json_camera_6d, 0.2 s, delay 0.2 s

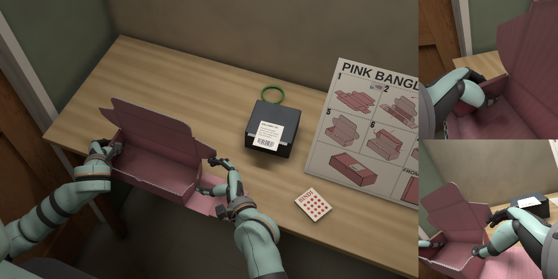R -8 83 994, -80 -15 58, 44 -80 40, 59, tips 13 4 104, 18 75 105, 3 75 105. L -241 21 1131, 50 -9 86, 80 41 -43, 6, tips 14 -30 103, 18 -50 104, 3 -49 106. Base. Camera 1743, -5 -55 -83
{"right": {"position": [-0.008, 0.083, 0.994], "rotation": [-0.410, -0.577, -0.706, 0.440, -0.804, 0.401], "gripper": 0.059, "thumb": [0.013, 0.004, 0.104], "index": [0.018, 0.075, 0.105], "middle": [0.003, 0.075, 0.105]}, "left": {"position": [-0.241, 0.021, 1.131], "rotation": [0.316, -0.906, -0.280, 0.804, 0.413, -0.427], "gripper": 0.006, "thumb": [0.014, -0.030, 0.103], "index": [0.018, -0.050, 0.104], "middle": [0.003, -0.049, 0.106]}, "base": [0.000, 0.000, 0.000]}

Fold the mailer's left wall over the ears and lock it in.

{"right": {"position": [-0.005, 0.085, 0.993], "rotation": [-0.443, -0.589, -0.676, 0.436, -0.800, 0.411], "gripper": 0.059, "thumb": [0.012, 0.004, 0.104], "index": [0.018, 0.074, 0.105], "middle": [0.003, 0.075, 0.105]}, "left": {"position": [-0.242, 0.020, 1.132], "rotation": [0.322, -0.904, -0.281, 0.799, 0.419, -0.431], "gripper": 0.000, "thumb": [0.015, -0.036, 0.101], "index": [0.018, -0.047, 0.104], "middle": [0.004, -0.044, 0.104]}, "base": [0.000, 0.000, 0.000]}
